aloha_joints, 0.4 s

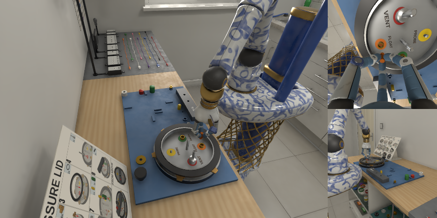R joints -43 27 -6 113 4 41 77, 392 260 97, 0 0 -100, 74 -67 0, 8, tips 0 -12 146, 10 6 146, -11 6 146. Torso joints 525. Base. Camera 675 701 639, -20 -74 -64, -97 25 3
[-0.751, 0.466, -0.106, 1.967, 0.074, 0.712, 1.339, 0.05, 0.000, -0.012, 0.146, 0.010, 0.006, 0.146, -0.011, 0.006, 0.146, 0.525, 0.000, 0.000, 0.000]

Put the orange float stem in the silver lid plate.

[-0.765, 0.498, -0.090, 1.932, 0.077, 0.710, 1.337, 0.00, 0.000, -0.006, 0.143, 0.002, 0.002, 0.142, -0.003, 0.002, 0.142, 0.525, 0.000, 0.000, 0.000]
